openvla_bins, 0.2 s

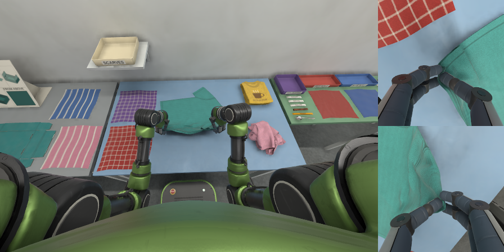R 143 10 719, 1 49 87, 56 72 -41, 0, tips 0 -6 143, 12 7 145, -12 6 145. L -145 22 781, -1 49 87, 47 -77 44, 0, tips 0 6 143, 12 -7 145, -12 -8 145. Base. Camera 1534, 0 -48 -88

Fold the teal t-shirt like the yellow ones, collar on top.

128 146 127 127 127 126 0 128 128 128 128 128 128 128 128 128 127 136 127 128 129 130 0 128 128 128 128 128 128 128 128 128 128 128 128
